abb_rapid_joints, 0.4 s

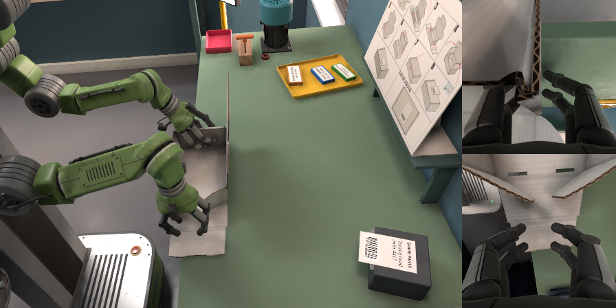R joints -5 -24 78 49 43 -124 51, 493 -164 869, 7 0 -100, 100 -5 7, 40, tips 19 -28 146, 18 28 146, -18 28 147, -18 -28 146. L joints -6 -35 54 84 20 -79 -64, 529 158 854, 59 -3 -80, 5 100 0, 14, tips 18 13 144, 18 -16 144, -18 -14 145, -18 14 144. Torso joints 721. Base. Camera 653 -667 1633, -5 69 -72, 100 -1 -8
T_ROB_R: MoveAbsJ [-4.8,-23.7,77.9,49.5,42.6,-123.5,50.5], vmax, fine, tool0;
T_ROB_R: g_MoveTo 39.8;
T_ROB_R: Set_thumb [18.7,-28.1,146.4];
T_ROB_R: Set_index [18.4,27.7,146.4];
T_ROB_R: Set_middle [-18.4,28.1,146.8];
T_ROB_R: Set_ring [-18.4,-27.6,146.2];
T_ROB_L: MoveAbsJ [-6.1,-34.5,54.1,83.7,20.3,-78.9,-64.2], vmax, fine, tool0;
T_ROB_L: g_MoveTo 13.7;
T_ROB_L: Set_thumb [18.2,13.4,143.8];
T_ROB_L: Set_index [18.4,-16.3,143.7];
T_ROB_L: Set_middle [-18.4,-13.8,145.0];
T_ROB_L: Set_ring [-18.4,13.6,144.5];
Set_torso [720.6];
Set_base [0.0,0.0,0.0];

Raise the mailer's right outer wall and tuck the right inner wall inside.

T_ROB_R: g_MoveTo 40.1;
T_ROB_R: Set_thumb [18.7,-27.5,146.5];
T_ROB_R: Set_index [18.4,28.1,146.1];
T_ROB_R: Set_middle [-18.4,27.6,146.2];
T_ROB_R: Set_ring [-18.4,-27.9,146.3];
T_ROB_L: MoveAbsJ [-6.0,-34.7,54.5,84.0,20.6,-79.6,-64.2], vmax, fine, tool0;
T_ROB_L: g_MoveTo 23.0;
T_ROB_L: Set_thumb [18.2,19.5,146.3];
T_ROB_L: Set_index [18.4,-19.4,146.7];
T_ROB_L: Set_middle [-18.4,-18.8,146.0];
T_ROB_L: Set_ring [-18.4,19.8,146.4];
